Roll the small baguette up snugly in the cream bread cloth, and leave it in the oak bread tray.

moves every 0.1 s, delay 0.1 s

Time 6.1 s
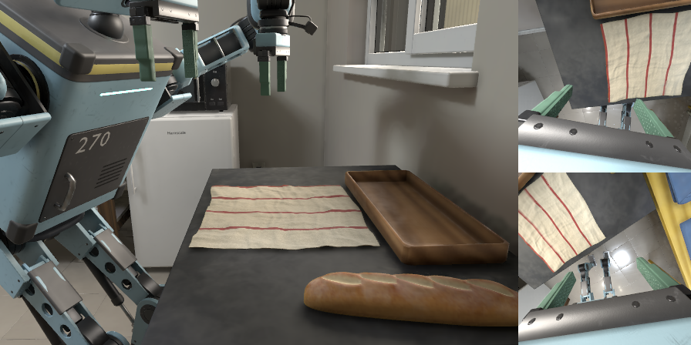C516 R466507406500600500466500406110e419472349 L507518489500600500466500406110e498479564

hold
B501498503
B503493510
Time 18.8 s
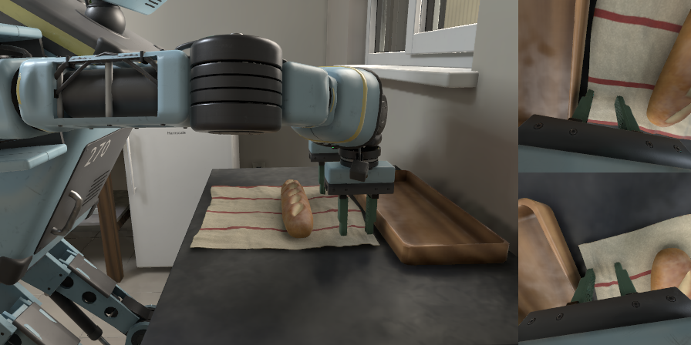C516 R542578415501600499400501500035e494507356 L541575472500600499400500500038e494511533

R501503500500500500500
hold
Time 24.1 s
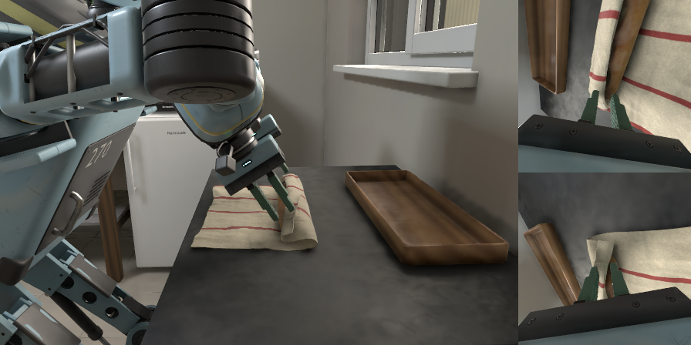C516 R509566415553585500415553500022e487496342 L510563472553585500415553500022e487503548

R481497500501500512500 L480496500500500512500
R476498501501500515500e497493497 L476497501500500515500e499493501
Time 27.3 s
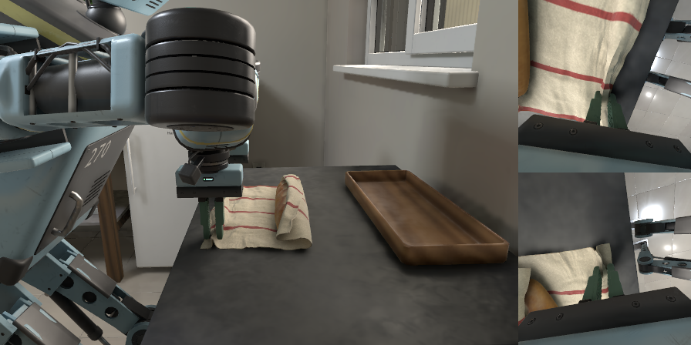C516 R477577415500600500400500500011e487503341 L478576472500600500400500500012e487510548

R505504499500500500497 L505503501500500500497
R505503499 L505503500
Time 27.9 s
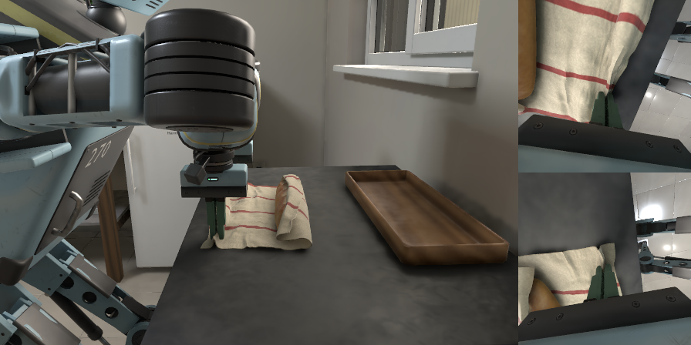C516 R479577415499600500400499500002e487503340 L480576472499600500400499500002e487510548

hold
R503498499500500500504 L503499501501500500504
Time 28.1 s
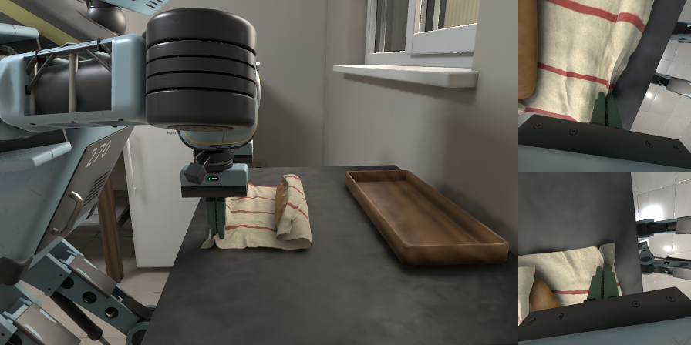C516 R479577415500600500400500500002e487503341 L481576472500600499400500500002e487510549

R505492499e498492497 L505493501
R508482500e497485498 L508483500500500500500e499495500
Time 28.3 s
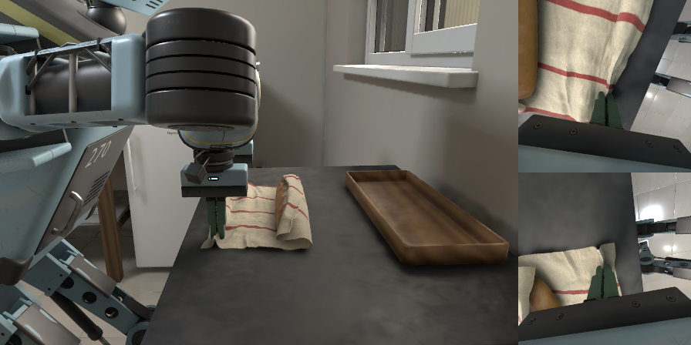C516 R480577415500600500400500500002e487503340 L481575472500600500400500500002e487510549

R510473500 L510474500e498483502
R514467500 L513469500e498478500
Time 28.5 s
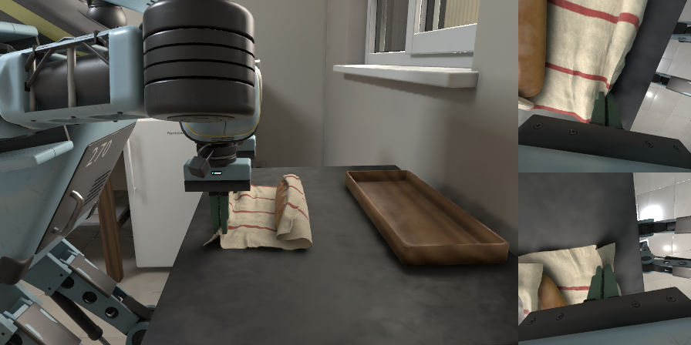C516 R481573415500600500400500500002e486500340 L483572472500600500400500500002e487509549

R519464500 L519466499
R524468500 L523470499
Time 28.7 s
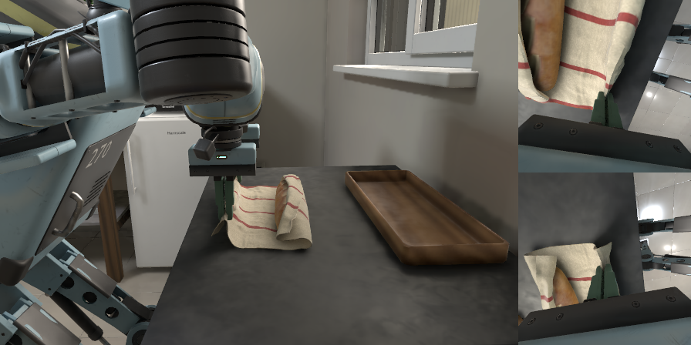C516 R484566415500600500400500500002e485495339 L485565472500600500400500500002e486503549

R530472500 L528473499
R534478499500500501500 L532479499500500501500e500488497
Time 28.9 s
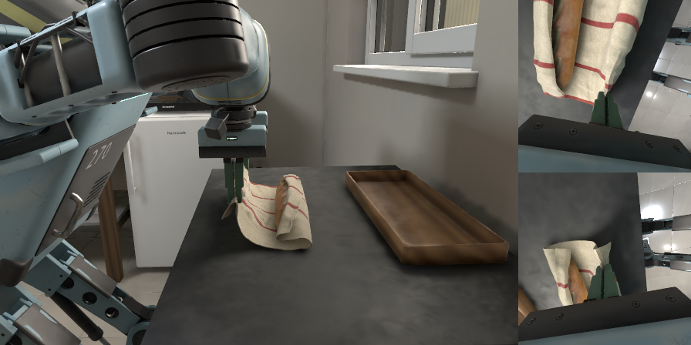C516 R489559415500600500400500500002e484492339 L490558472500600500400500500002e486500549

R537484499500500502500 L535485500
R539492500500500503500 L537492500500500502500
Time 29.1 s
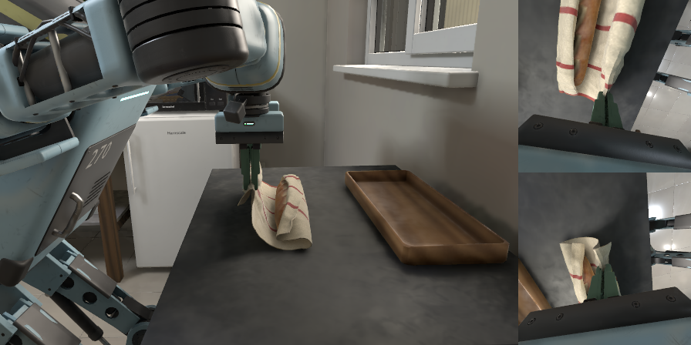C516 R497553415499600500400499500002e484491339 L497553472499600500400499501002e486498548

R539500500500500504500 L538500500500500504500
R539508500501500506500e509506514 L537507499501500506500
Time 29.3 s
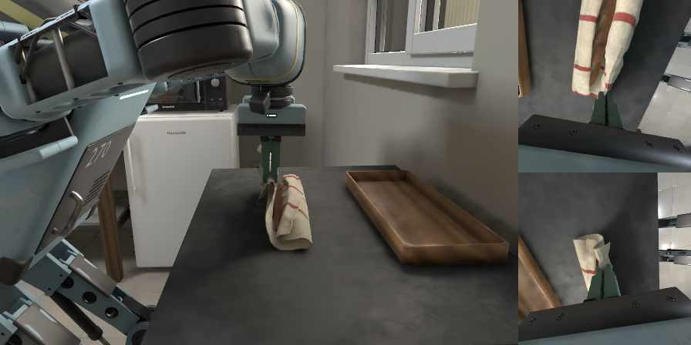C516 R505551415496600500400496500002e485491341 L505551472497600500400497501002e487497547

R536515500501500507500e511510517 L534514499501499507500
R530523500500500507500 L528521500500499507500
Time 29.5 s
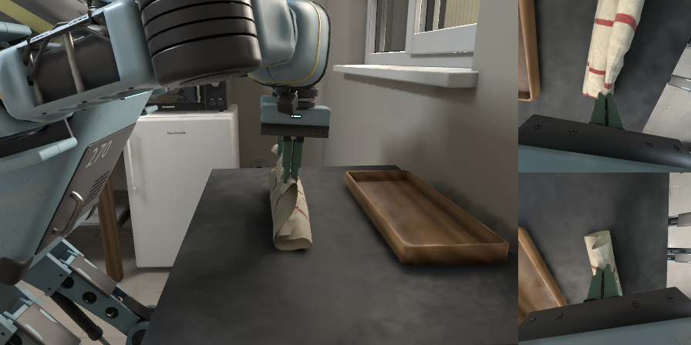C516 R514553415491600500400491500002e487493345 L513552472492600500400492501002e489499544

R524528500500500507500 L523526500500500507500
R516530500500500507500 L517529500500500507500
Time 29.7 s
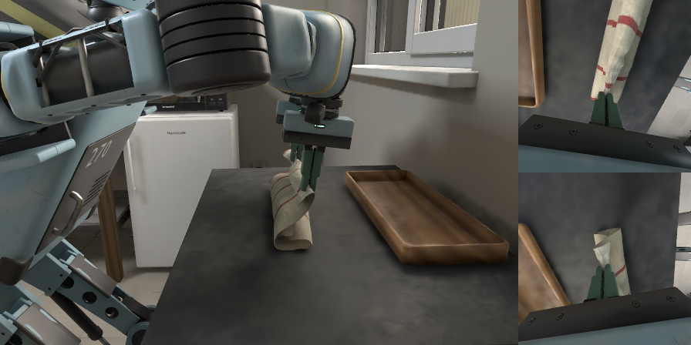C516 R521558415485599500401485500002e490496349 L520556472486599500401486500002e491502540

R510529500500500507500 L512527500500500507500
R505525500500500505500 L507523500500500505500
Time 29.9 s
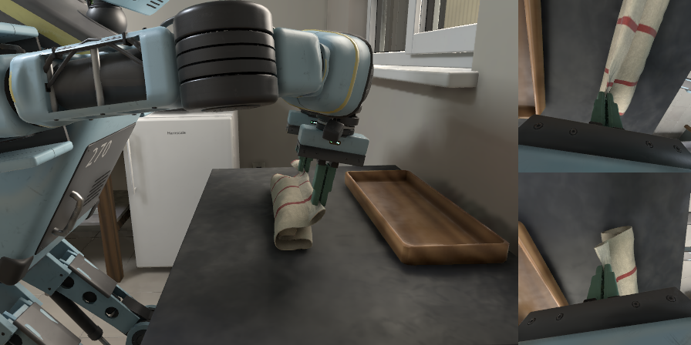C516 R525564415480598500402480500002e492501352 L524563472480598500402480500002e492506537

R501519500500501503500 L503518500500500503500e503507493
R499512500 L500511500
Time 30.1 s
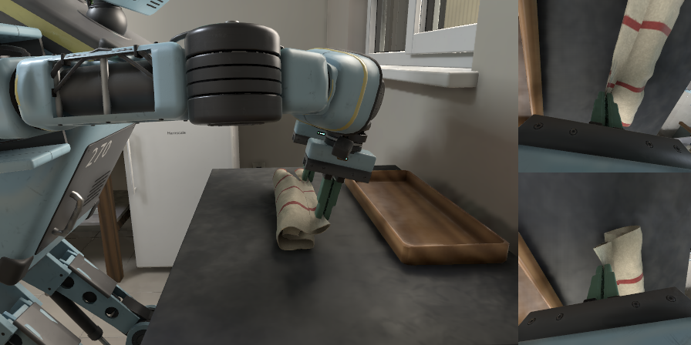C516 R526570415475597500403475500002e493505354 L526568472476597500403476500002e493510534

R499507500500500500500 L499506501
R499503500
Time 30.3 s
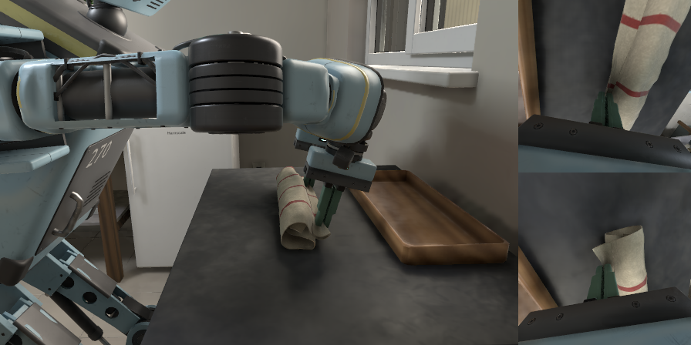C516 R526573415474597500403474500002e493507355 L526570472474597500403474500002e494510534

L500502500
L500501500
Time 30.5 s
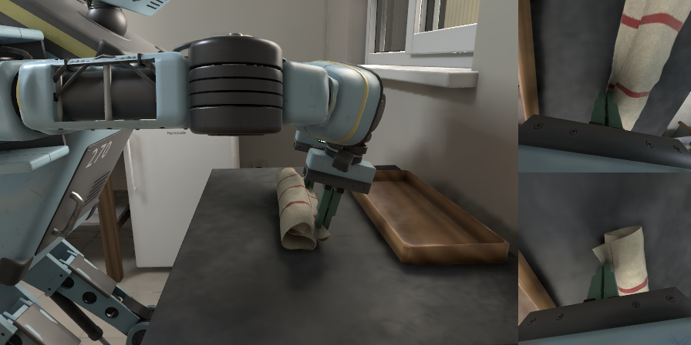C516 R526574415474597500403474500002e493507355 L526571472475597499403475500002e494511534

hold
R500501500500500500510 L500501501501500501510
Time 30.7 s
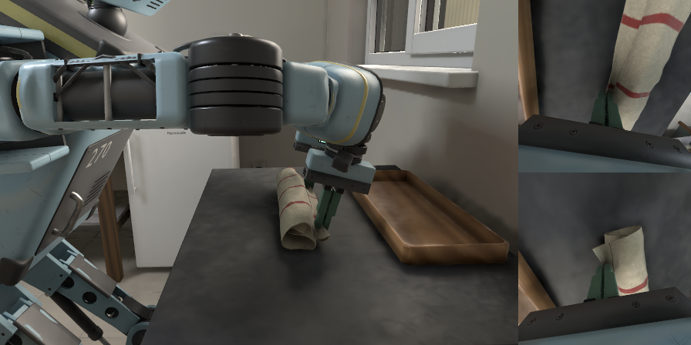C516 R526574415474597500403474500002e493507354 L526571472475597499403475500002e494511534

R501500500500500500505 L501500500501500501505
R502500499 L502500500500500500510
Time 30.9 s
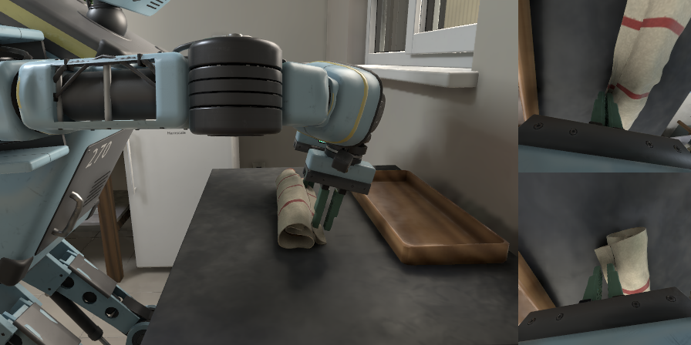C516 R526574415474597500403474500012e493507354 L526571472474597500403474500007e494511534

R504499500500500500503 L504499500
R505498500500500500517 L505498500500500499509
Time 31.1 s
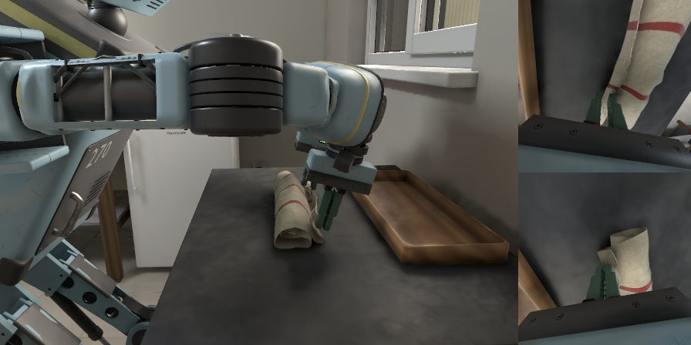C516 R526574415474597500403474500004e493507355 L526571472474597500403474500012e494511533

R506493501500500498500 L506495499500500497500
R506487501500500494510 L506489499500500495510
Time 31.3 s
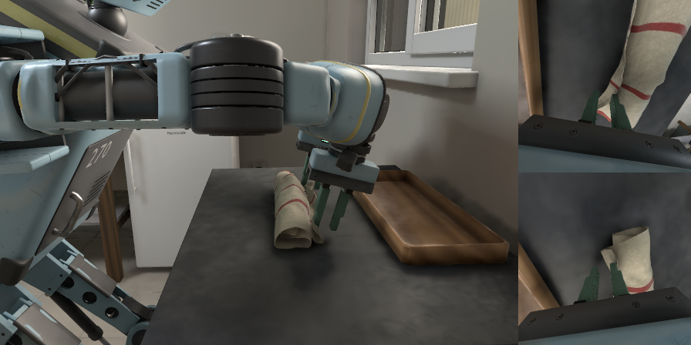C516 R527573415474597500403474500021e494507355 L527571472475597500403475500021e494511533

R502480502500500490500 L502482498500500490500
R496475503499500486520 L496477496500500486520
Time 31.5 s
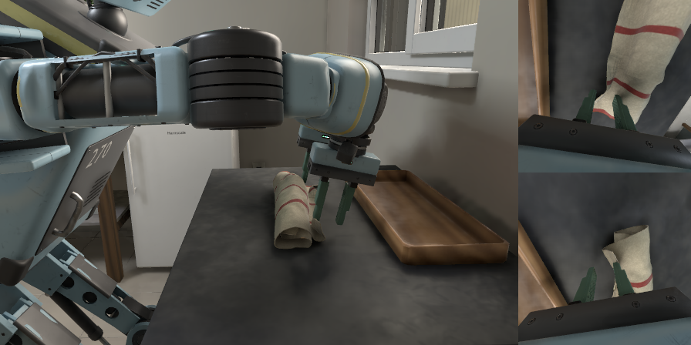C516 R529570415480598500402480500031e493505355 L529568472480598500402480500031e494509533

R486477506499500483500e490475484 L487478494499500484500e497490509
R478483508500500482528 L478483492499500483528e492481516
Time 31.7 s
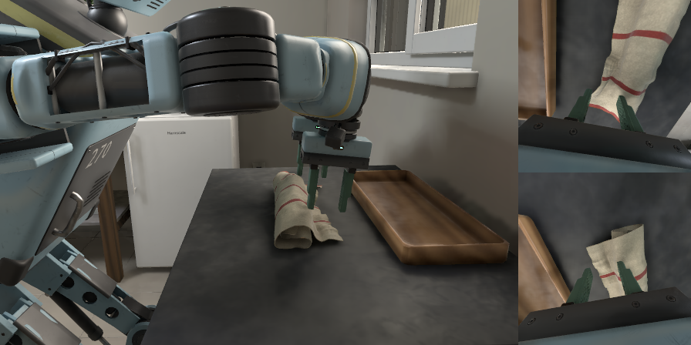C516 R527564416492600500400492500051e492501352 L527562471492600500400492500051e493506536

R473492509500500483500 L472491491499500483500e492483515
R472498510500500485517 L472497491500501485517e495489508
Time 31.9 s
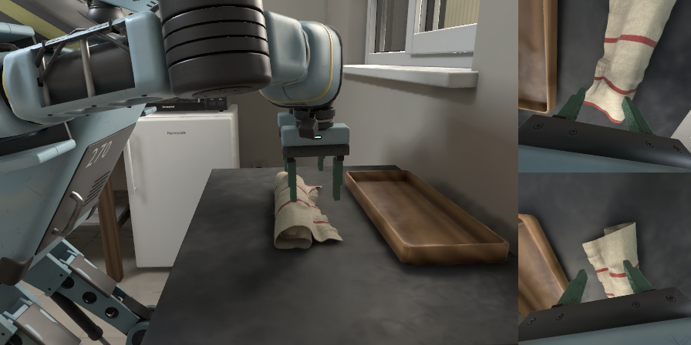C516 R522561418506600500400506500072e490496348 L522559469506600500400506500072e491502540

R478502508500500490500 L478501492500501489500
R486502505500500494500 L486501495500500493500
